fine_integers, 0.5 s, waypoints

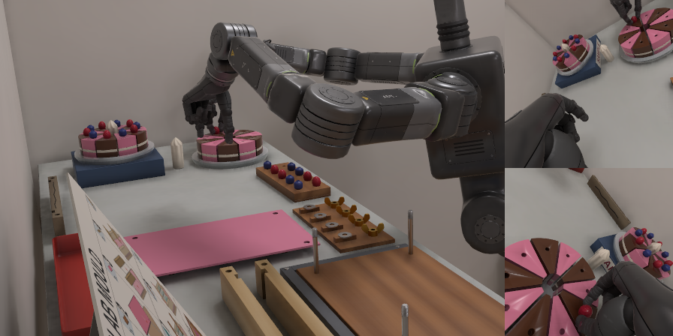R 666 -122 934, 0 0 -100, 41 91 0, 6, tips 15 32 124, 15 61 126, 7 45 63, -10 43 56, -22 42 51. L 516 258 1012, 0 0 -100, -87 49 0, 53, tips 15 -1 124, 15 -93 125, 6 -44 74, -10 -40 66, -21 -39 59. Base. Camera -24 1548 1337, 32 -90 -28, -95 -32 -7
66586,-12248,93388,-6523,-30727,-7,577,1518,3239,12436,1539,6131,12551,658,4501,6265,-1004,4282,5578,-2186,4164,5142,51550,25751,101241,-15790,27150,-44,5251,1545,-65,12439,1492,-9275,12543,628,-4357,7420,-988,-4033,6591,-2148,-3880,5945,0,0,0

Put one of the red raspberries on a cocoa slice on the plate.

66593,-12263,93332,-6562,-30765,75,1481,1514,2631,12444,1533,6696,12555,658,4501,6465,-1004,4182,5778,-2186,3964,5542,51555,25776,101228,-15792,27154,-55,5280,1538,-10,12431,1495,-9294,12541,629,-4370,7375,-993,-4025,6539,-2123,-3883,5950,-9,0,-2
